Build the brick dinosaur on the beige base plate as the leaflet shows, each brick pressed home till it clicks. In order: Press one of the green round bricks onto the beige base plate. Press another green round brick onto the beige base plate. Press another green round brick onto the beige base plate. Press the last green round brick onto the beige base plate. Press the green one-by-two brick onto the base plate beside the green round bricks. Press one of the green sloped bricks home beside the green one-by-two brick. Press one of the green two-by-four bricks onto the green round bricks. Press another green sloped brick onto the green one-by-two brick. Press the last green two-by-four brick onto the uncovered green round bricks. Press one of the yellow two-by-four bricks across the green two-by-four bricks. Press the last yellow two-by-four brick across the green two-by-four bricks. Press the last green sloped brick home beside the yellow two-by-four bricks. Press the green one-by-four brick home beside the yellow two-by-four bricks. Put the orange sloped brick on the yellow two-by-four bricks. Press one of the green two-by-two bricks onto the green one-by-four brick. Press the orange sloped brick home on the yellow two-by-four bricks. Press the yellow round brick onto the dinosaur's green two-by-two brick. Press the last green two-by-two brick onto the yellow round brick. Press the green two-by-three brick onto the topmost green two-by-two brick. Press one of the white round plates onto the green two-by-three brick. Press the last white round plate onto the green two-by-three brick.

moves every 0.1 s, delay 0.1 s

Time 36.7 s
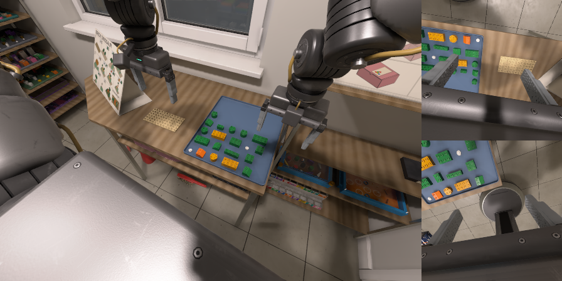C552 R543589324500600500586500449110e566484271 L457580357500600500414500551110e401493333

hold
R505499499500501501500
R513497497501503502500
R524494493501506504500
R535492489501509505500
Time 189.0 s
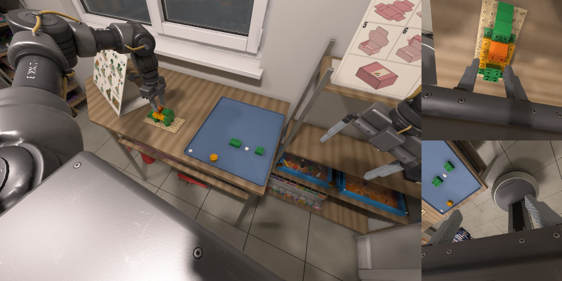C552 R577588307479598506564518425110e615492249 L438631401500600500541500591042e402542356

L546498460e510495504
L546500459
L545502459
L546503459
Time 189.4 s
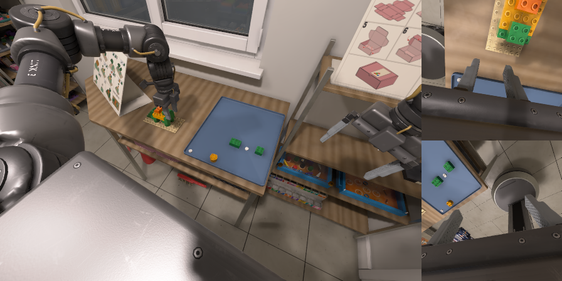C552 R577588307479598506564518425110e615492249 L456630385500600501541499591042e405540357

L545505460e531494510
L545506460e538492511
L544507460e542494510
L545508460
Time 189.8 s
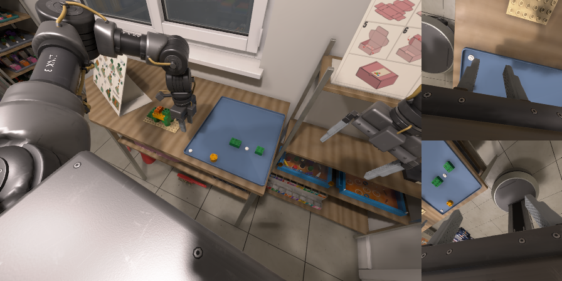C552 R577588307479598506564518425110e615492249 L474632370500600501541500591042e417539361

L543512461
L543513463
L538516466
L532518471
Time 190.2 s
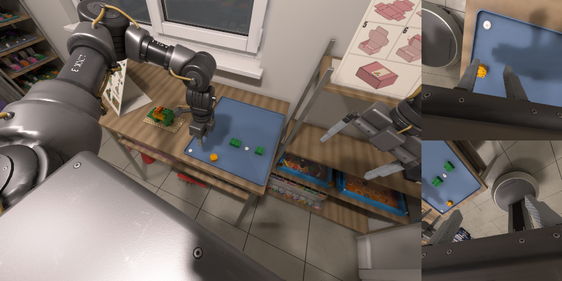C552 R577588307479598506564518425110e615492249 L491636355500600500541500591042e435540365

L523520479500499500500e533512501
L515521486
L507519494
L502516498
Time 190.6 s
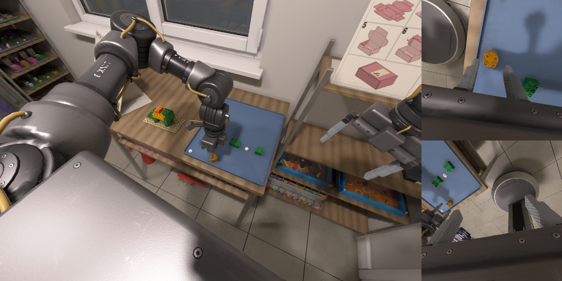C552 R577588307479598506564518425110e615492249 L499644347500600500541500591042e448546366

L500509501
hold
hold
hold
L500504499
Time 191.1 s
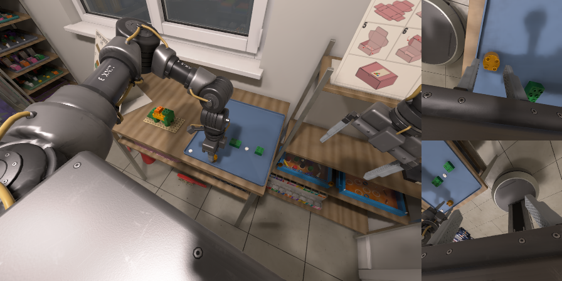C552 R577588307479598506564518425110e615492249 L499647347500600500541500591042e449549366

L500509500
L500511500
L500510500
L500507500
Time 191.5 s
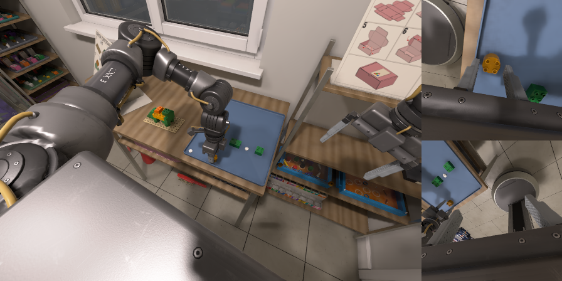C552 R577588307479598506564518425110e615492249 L499650347500600500541500591042e450551366

L499504500
L500501500
hold
L500500500500500500460
L500500500500500500460
